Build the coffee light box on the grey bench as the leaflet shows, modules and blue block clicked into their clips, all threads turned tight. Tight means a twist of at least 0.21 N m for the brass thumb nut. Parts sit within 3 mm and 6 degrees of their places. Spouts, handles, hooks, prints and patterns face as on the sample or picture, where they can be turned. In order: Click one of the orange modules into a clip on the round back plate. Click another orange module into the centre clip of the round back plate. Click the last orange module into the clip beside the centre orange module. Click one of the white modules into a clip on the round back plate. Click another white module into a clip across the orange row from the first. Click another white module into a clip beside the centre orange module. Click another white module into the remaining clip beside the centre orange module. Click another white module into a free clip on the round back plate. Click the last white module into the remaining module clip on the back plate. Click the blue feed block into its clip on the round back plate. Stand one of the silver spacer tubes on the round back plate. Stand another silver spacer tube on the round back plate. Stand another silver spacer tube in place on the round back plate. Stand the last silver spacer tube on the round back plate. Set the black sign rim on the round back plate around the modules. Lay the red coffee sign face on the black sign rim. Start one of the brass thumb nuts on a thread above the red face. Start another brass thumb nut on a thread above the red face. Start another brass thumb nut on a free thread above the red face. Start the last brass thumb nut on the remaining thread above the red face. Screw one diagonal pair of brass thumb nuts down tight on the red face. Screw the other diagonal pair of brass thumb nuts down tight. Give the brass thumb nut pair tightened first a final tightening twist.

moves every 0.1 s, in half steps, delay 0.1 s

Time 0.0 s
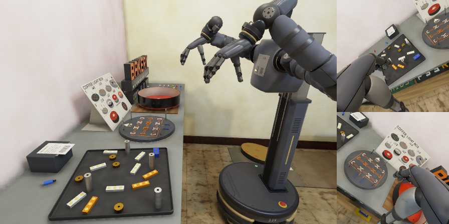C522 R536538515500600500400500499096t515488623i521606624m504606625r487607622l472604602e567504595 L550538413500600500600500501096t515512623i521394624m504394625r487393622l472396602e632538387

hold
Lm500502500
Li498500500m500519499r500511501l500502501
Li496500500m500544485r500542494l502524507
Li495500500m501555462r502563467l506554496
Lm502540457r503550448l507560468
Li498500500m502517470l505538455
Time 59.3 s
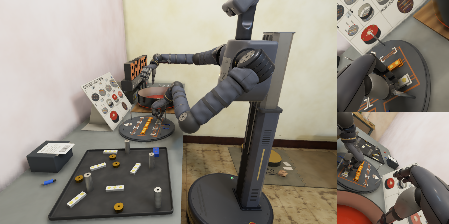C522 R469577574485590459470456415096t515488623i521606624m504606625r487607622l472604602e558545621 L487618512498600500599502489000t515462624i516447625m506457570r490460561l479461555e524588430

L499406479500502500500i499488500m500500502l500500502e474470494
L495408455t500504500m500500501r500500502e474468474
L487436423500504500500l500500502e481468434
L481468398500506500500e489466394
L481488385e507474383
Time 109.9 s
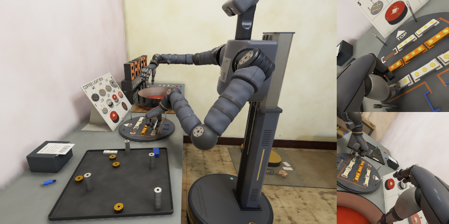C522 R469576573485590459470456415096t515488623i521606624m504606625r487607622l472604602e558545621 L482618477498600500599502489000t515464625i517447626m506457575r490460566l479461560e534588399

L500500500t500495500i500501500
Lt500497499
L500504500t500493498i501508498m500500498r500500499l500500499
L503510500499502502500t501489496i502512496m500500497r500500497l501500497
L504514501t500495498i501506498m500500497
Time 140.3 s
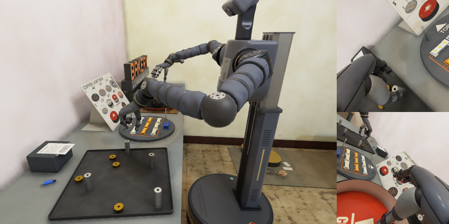C522 R487576592475590464449456426096t515488623i521606624m504606625r487607622l472604602e584523626 L459598436499600501595501469019t515477625i515429625m506457574r490459566l478461559e535549367

L482534475e505504497
L495524491
L501514498
hold
hold
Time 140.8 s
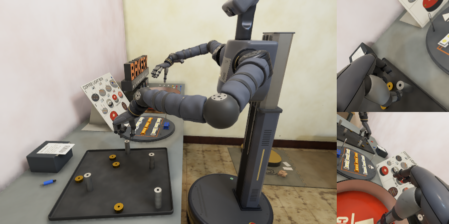C522 R487576592475590464449456426096t515488623i521606624m504606625r487607622l472604602e584523626 L456605431498600501594502467019t515477625i515429625m506457574r490459566l478461559e537550366

L502510501
L502520501
L500524500
L499522502
L500520500
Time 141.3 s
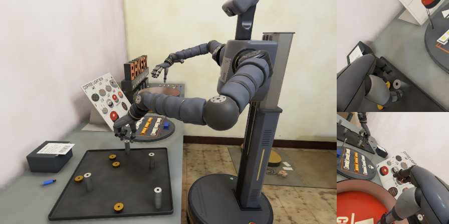C522 R487576592475590464449456426096t515488623i521606624m504606625r487607622l472604602e584523626 L456609431498600500594502467019t515477625i515429625m506457574r490459566l478461559e537551366

L500516500t500494500i500504500
L500510500
L502506501t500494500i500505500
Lt500495500i500505500
Lt500495500i500505500
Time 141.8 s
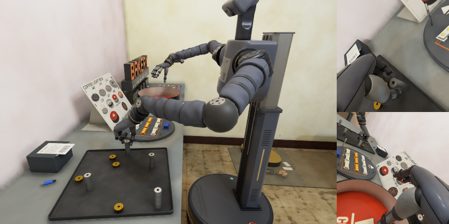C522 R487576592475590464449456426096t515488623i521606624m504606625r487607622l472604602e584523626 L456612431498600500594502467011t515471625i515434625m507457574r490459566l478461559e537553367

Lt500495500i500505500
Lt500498499i500502499
L500498500t501494498i501506498m500500499r500500499l501500499
L500488500t501489497i502510497m500500497r500500497l501500497
L500472500t501488496i502511497
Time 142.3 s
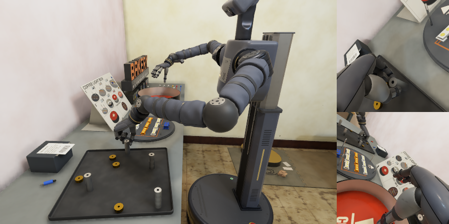C522 R487576592475590464449456426096t515488623i521606624m504606625r487607622l472604602e584523626 L456612431499600500594502467007t515468625i515437625m507456574r490459565l479461559e537553367

L500446500m500500497r500500497l501500497
L499422502i501511497m500500497r500500497
L498406512500502500500m500500497l500500498
L497402526m500500497r500500497l500500498e479462507
L493432561501506498500e456474529
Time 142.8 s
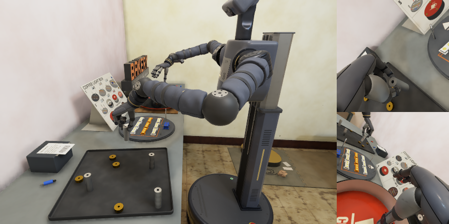C522 R487576592475590464449456426096t515488623i521606624m504606625r487607622l472604602e584523626 L456593433498600501594502466006t515467624i515437625m507456569r490460561l479460555e536547366

L488466595501510498500m500500497r500499497l500499498
L486490611500510500500
L483496614499508502500m500500497r500499498l500499498
L484500613500510500500
L487500612500510500500m500499498r500499499l500499499e445504582
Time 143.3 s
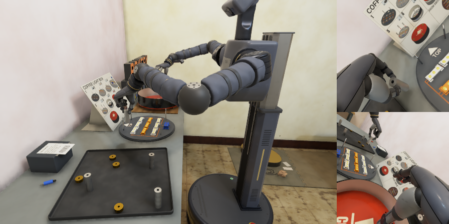C522 R487576592475590464449456426096t515488623i521606624m504606625r487607622l472604602e584523626 L452586460499600501591502459006t515467624i515437625m507456565r490459557l478459552e521546380

L487500612500510500500e449498587
L486498614502510501500e456498588
L486498614502510501500m500499499r499499499e461500594
L486500611500510500500e468496595
L486500611500510500500
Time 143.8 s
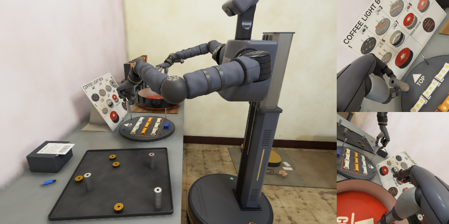C522 R487576592475590464449456426096t515488623i521606624m504606625r487607622l472604602e584523626 L448586492499600501586501450007t515467624i515437625m507455563r490458556l478458551e507546405

L487498610500508503500
L489500594500508503500
L493502573502506501500
L496512540502504501500
L498520512
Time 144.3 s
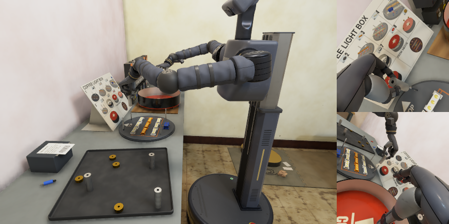C522 R487576592475590464449456426096t515488623i521606624m504606625r487607622l472604602e584523626 L445586517499600501583501444007t515467624i515437625m507454563r490457556l478458551e502545430

L498514499
L500504497
hold
hold
L502504497502500504500
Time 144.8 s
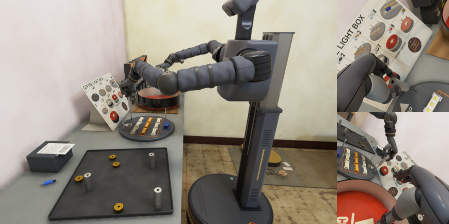C522 R487576592475590464449456426096t515488623i521606624m504606625r487607622l472604602e584523626 L444589518499600501582502443007t515467624i515437625m507454563r490457556l478458551e503546432

L505508494502500507500
L504510495502500504500
L503512500
L502524501e501506498
L500536500
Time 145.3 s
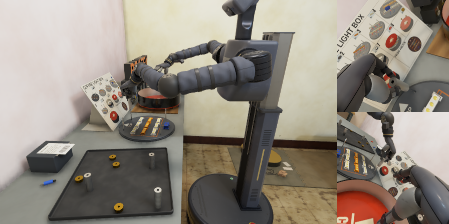C522 R487576592475590464449456426096t515488623i521606624m504606625r487607622l472604602e584523626 L445592517495600502582505443007t515467624i515437625m507454563r490457556l478458551e503549430

L498546499
L500554500
L500552500
L501546498
L502534501
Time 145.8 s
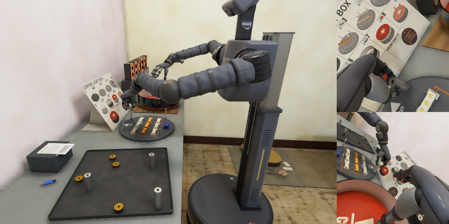C522 R487576592475590464449456426096t515488623i521606624m504606625r487607622l472604602e584523626 L445606517496600502582505443007t515467624i515437625m507454563r490457556l478458551e504554430

L502522501t500492498i501509497
Lt500497499i500503499
Lt500501500i500499500
Lt500502500i500498500
Lt500503500i500497500
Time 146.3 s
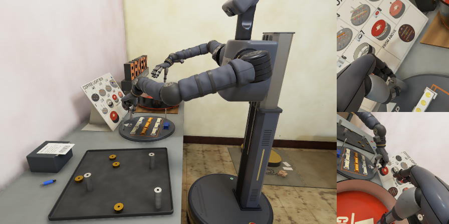C522 R487576592475590464449456426096t515488623i521606624m504606625r487607622l472604602e584523626 L445610517495600502582505443010t515469624i515435625m507454563r490457556l478458551e505557431

Lt500504500i500496500
Lt500506500i500495500m500501505r500500503l500501501
Lm500502507r500501504l501502505
Lm500502507r500502507l500501504
L500492497t500502500m499500506l500501503
L501480498m499500504r500500503l500500502
